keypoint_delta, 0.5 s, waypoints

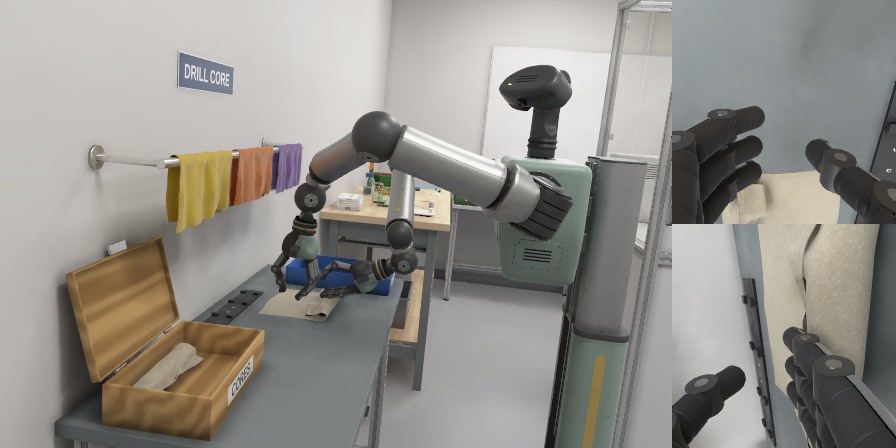R 14 476 1636, -87 46 19, 45 89 -9, 28, tips 0 -37 142, 23 9 155, 0 8 155, -23 8 155. L -78 418 1412, -13 99 3, -97 -13 21, 31, tips 0 25 145, 23 -23 147, 0 -23 146, -23 -23 146. Base. Camera 534, 1 17 98, 100 -7 0

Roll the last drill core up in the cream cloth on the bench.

R492503502498495500503505499t500500500i500500500m500507502r500500500 L500500500495499501504500499t500500500i500500500m500499500r500499500
